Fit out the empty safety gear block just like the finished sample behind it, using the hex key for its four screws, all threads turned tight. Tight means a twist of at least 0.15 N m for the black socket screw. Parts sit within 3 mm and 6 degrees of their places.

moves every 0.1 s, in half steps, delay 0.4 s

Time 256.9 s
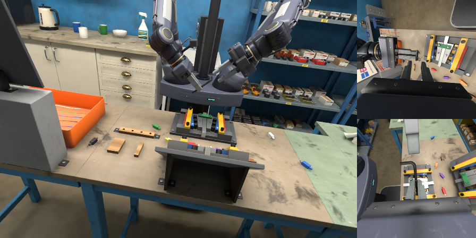C531 R528575437570571490487500401006e483484504 L540561436430571510570571490024e617486491

L478522506
L484516506
L490508504
hold
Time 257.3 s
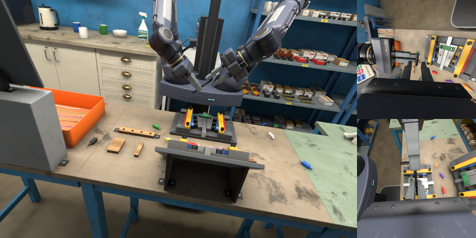C531 R528575437570571490487500401006e483484504 L533567436431571510571570490024e614488485

hold
L502498502498500500476
hold
L500498502
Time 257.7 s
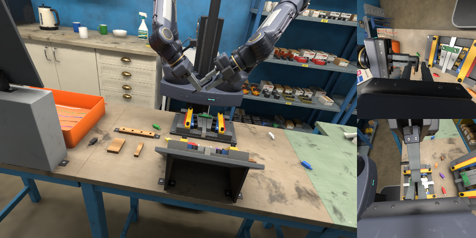C531 R528575437570571491487500401006e483484504 L530571437431571510571570490024e613489484

hold
hold
hold
hold
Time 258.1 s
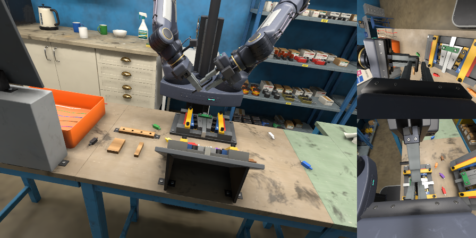C531 R528575437570571491487500401006e483484504 L530570437431571510571570489024e613489484

hold
R500498502500500500518
hold
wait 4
R498496504
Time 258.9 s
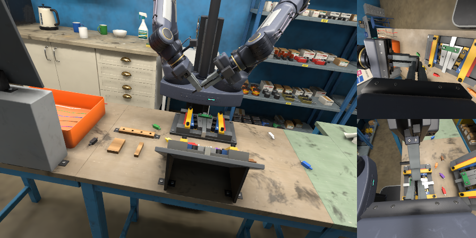C531 R528575437570570491487500401006e483484504 L530570437431571510571570490006e613489484

R492490504
R480482506
R464470506
R444468510 L502500500506494496500
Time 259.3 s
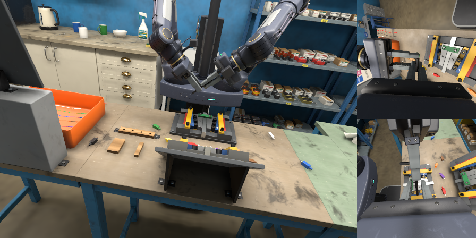C531 R528575437570570491487500401024e483484504 L530570437431571510571570489006e613489484

R424476513 L506502496514484490500
R406486515 L512508490528466482500
R390492517 L522512482544442472500
R382498519 L528516476552424466500
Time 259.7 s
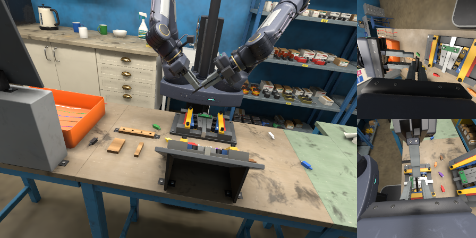C531 R524571438570571490487500401024e481483507 L530570437431571510571570489006e613489484

R382500519 L530516474552416464500
R384500519 L532516472552408462500
R390500519e482512482 L534516472548404462500
R414500515e488512480 L532516474540404464500
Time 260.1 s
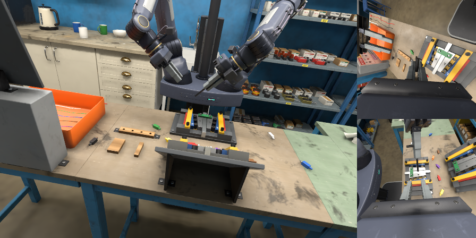C531 R501567441570570490487500401024e473483511 L533573434440580508578555531006e607487485

R440500510 L534516474534398464500
R468498506 L534516474528396466500
R488498504 L536516474522394466500
L534514474516398468500
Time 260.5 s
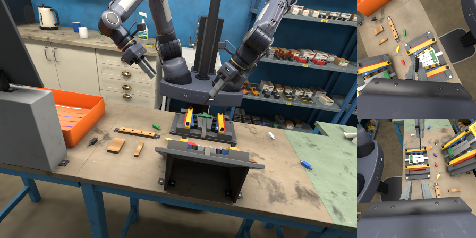C531 R477568445570570490487500401024e469486508 L540577427460592506545514588006e596486484

L532512474510398468500
L526510478504414474500
L518506486500442482500
L512502494500466490500
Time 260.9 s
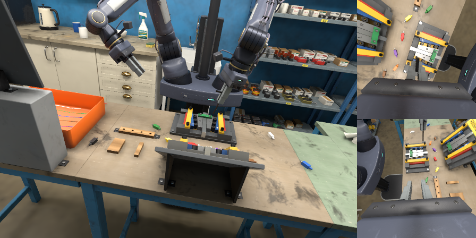C531 R470568445570570491487500401024e468487507 L547580421482598502471493596006e582487485

L506500500500486496500
hold
L502500502
hold
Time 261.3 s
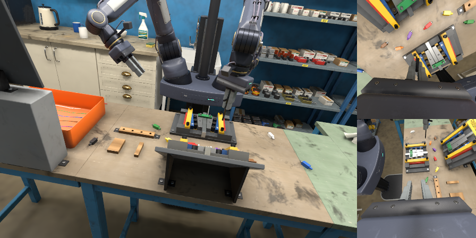C531 R470568445570570491487500401024e468487507 L552582417499600500425499566006e572489484

hold
hold
hold
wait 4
R504498502 L504498502
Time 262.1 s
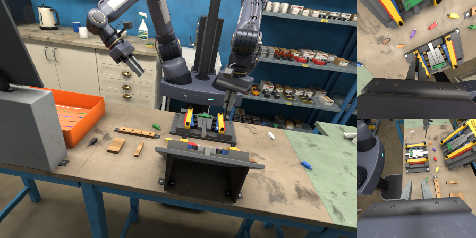C531 R470568445570570491487500401024e468487507 L552582417500600500423500563006e572489484

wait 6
L502510502502500500500
L502520504502498498500
L502526504
L502522504500500500500
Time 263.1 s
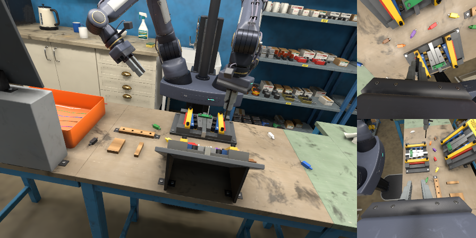C531 R471568445570570491487500401024e468487507 L553582417500600500423500563006e572489484

L502520502
L502516502
L502512502
L502506502
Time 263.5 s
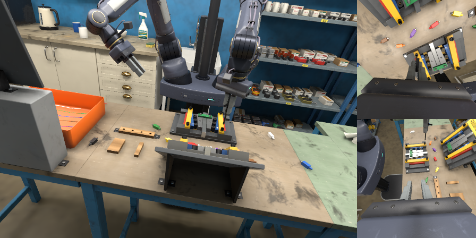C531 R471568445570570491487500401024e468487507 L553587417501600501422500563006e570490483

L502504502
L502502502
L502504502
L502504502
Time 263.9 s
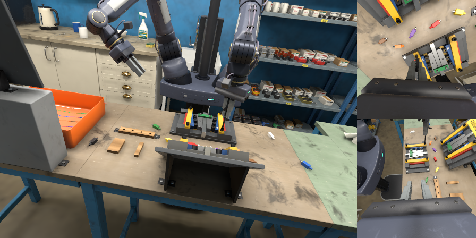C531 R471568445570570491487500401024e468487507 L553590417501600501422500563006e570491481

hold
hold
L502500502
hold
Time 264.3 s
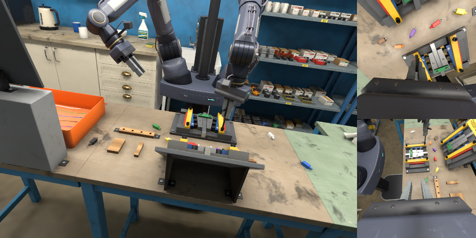C531 R471568445570570491487500401024e468487507 L553591417501600501422500563006e569492481

L502500502500508500500
L502500502500546500500
L502500502500588500500
L502500502500610500500
L502500502500616500500
L502500502502612502500
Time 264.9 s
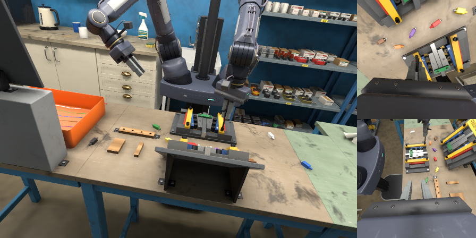C531 R471568445570570491487500401024e468487507 L553592417501600501426500568006e570492481

L502500502502614502500
L500500502500614500500
L500500502500614500500
L500500502500614500500
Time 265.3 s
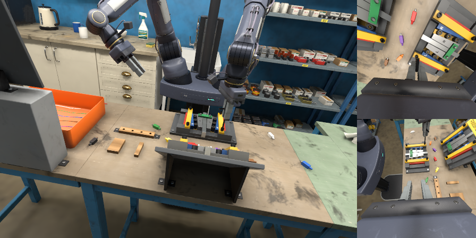C531 R471568445570570491487500401024e468487507 L553592417502600500487500599006e576491479

L502500502502612502500
L502500504502614500500
L500500504500614500500
L500500504500614500500
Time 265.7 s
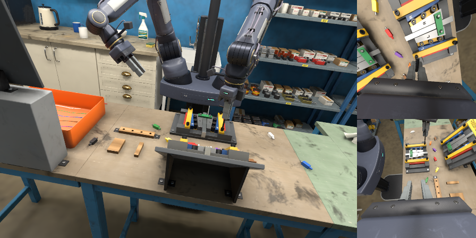C531 R471568445570570491487500401024e468487507 L553592417502600499573500568006e585492475

L502500504502614500500
L502500504502614500500
L502500504502614500500
L502500504500614500500
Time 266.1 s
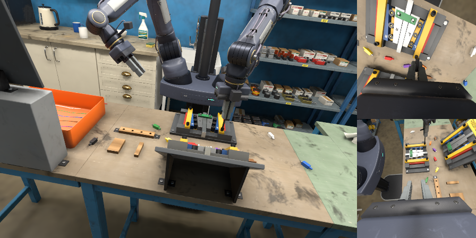C531 R471568445570570491487500401024e468486507 L553592417500600498600500490006e592493473

L502500504500612500500
L502500504500614500500
L502500504502614498500
L502500502500616498500
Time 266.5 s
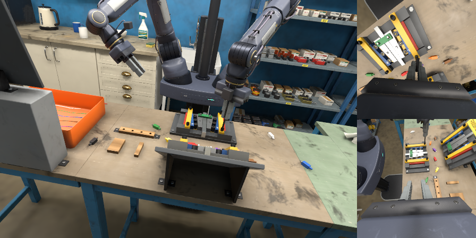C531 R471568445570570491487500401024e468486507 L552592417499600499559500419006e599496470

L502500502500614500500
L502500502500614500500
L502500502500612500500
L502500502500616500500
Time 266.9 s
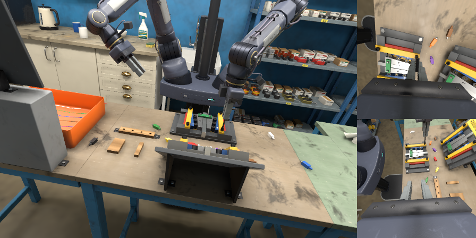C531 R471568445570570491487500401024e468486507 L552592417499600500489499401006e602498467

L502500502500612500500
L502502502500614500500
L502502502500612502500
L502500502500614502500e522528482
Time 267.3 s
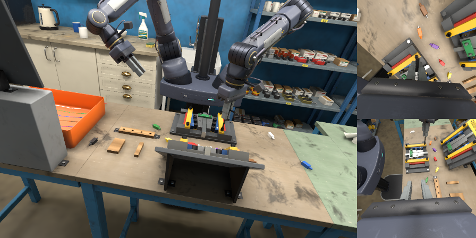C531 R471568445570570491487500401024e468486507 L552592417499600501418500443006e607502464

L502500502500608500500
L502500502500568500500
hold
hold
